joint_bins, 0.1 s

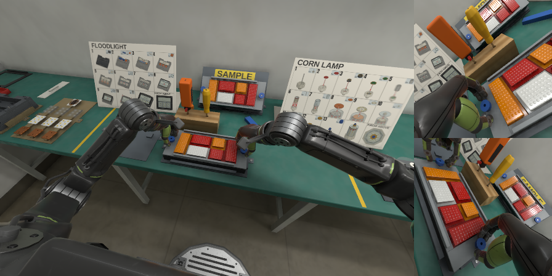R joints 69 35 -74 113 51 -72 43, 470 -41 57, 0 -1 -100, 83 56 -1, 21, tips 15 28 124, 23 64 125, 6 64 125, -10 43 56, -22 42 51. L joints 29 40 -21 123 34 -96 35, 467 237 58, -1 0 -100, -100 1 1, 37, tips 15 -21 124, 24 -73 126, 6 -73 125, -10 -40 66, -22 -39 60. Torso joints 349. Base. Head 12 48. Camera 99 18 512, 65 14 -75, 21 -98 0

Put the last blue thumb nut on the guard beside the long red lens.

132 130 126 117 158 142 80 67 128 128 128 128 128 128 128 128 128 128 128 128 128 128 128 128 128 128 128 128 128 128 99 128 128 128 128 128 128 128 128 128 128 128 128 128 128 128 128 128 128 128 128 128
